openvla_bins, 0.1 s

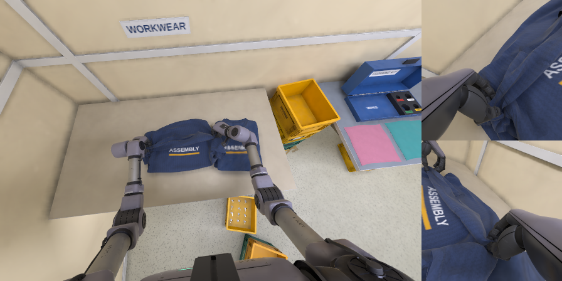R 29 -32 880, -18 37 91, -63 -76 18, 0, tips 13 44 122, 21 55 125, 5 55 125, -11 50 122, -29 51 109. L -390 49 874, 2 50 87, -1 87 -50, 13, tips 16 -32 125, 22 -60 125, 5 -60 125, -12 -60 122, -31 -60 109. Base. Camera 868, 0 -36 -93

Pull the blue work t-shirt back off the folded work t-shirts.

128 128 128 128 128 128 0 128 128 128 128 128 128 128 128 128 128 128 128 128 128 128 128 128 128 130 128 128 53 127 130 129 128 125 128 128 126 128 128 126 128 128 125 128 128 128 128
